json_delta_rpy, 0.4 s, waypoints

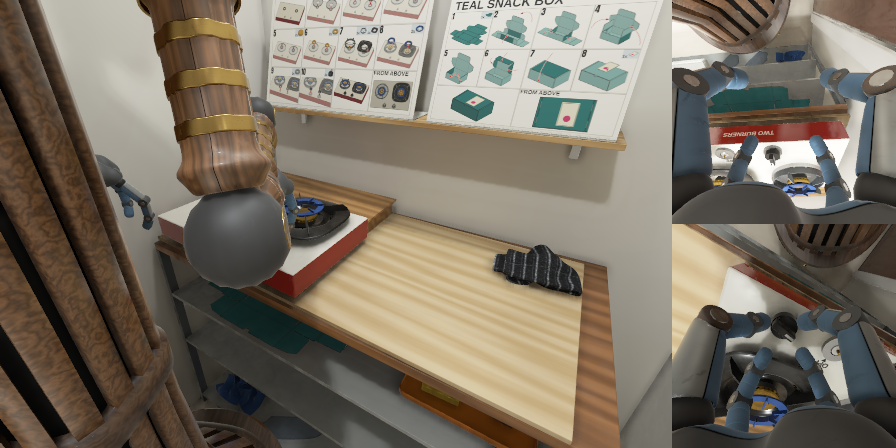R 319 -221 949, 0 0 -100, 70 72 0, 52, tips 0 -36 179, 36 0 179, 0 36 179, -36 -1 178. L 268 139 983, 12 -7 -99, -22 97 -10, 120, tips 0 70 179, 69 0 179, 0 -69 179, -69 0 179. Base. Camera -374 -473 1362, 88 11 -47, 12 -99 -1

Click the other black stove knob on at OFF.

{"right": {"position": {"x": -0.2, "y": -0.9, "z": -11.2}, "rotation": {"roll": 0.0, "pitch": 0.0, "yaw": 2.9}, "thumb": {"thumb_x": 0.0, "thumb_y": -0.1, "thumb_z": 0.0}, "index": {"index_x": 0.5, "index_y": 0.1, "index_z": 0.1}, "middle": {"middle_x": 0.0, "middle_y": 0.1, "middle_z": -0.1}, "ring": {"ring_x": 0.1, "ring_y": 0.0, "ring_z": 0.0}}, "left": {"position": {"x": -0.2, "y": 0.0, "z": 0.0}, "thumb": {"thumb_x": 0.0, "thumb_y": -0.1, "thumb_z": 0.0}, "index": {"index_x": 0.4, "index_y": 0.0, "index_z": 0.0}, "middle": {"middle_x": 0.0, "middle_y": -0.4, "middle_z": 0.0}, "ring": {"ring_x": -0.4, "ring_y": 0.0, "ring_z": 0.0}}}
